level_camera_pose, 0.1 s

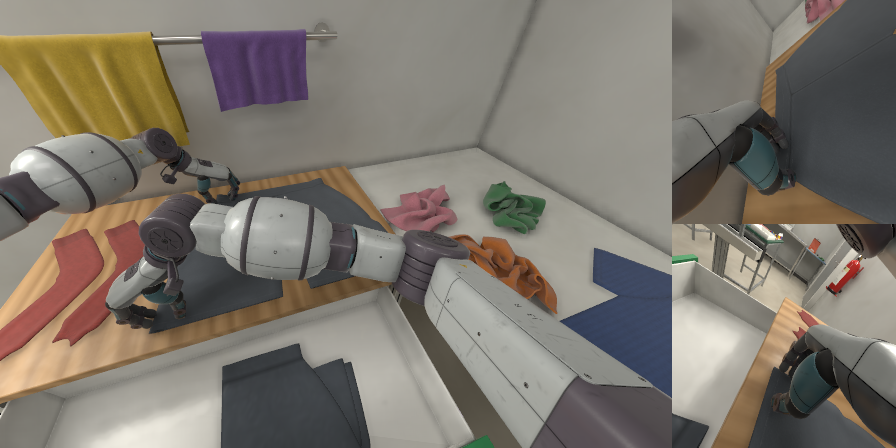R -373 492 253, -1 100 1, -97 -1 -24, 41, tips 22 27 153, 30 88 154, 6 88 154. L -395 495 685, -10 99 13, -81 0 -59, 40, tips 22 -28 153, 30 -87 154, 6 -89 155. Base. Head 0 42. Camera 672, 0 67 74, 100 0 0
R407623313499600501403499476041t500500500i500500500m500500500 L401624421490599513419500441040t500500500i500500500m500500500 B500500500 E500500

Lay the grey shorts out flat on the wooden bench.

R407624313499600501403499476040t500499500i500499500 L401625421490599513419500441040i500499501m499500499
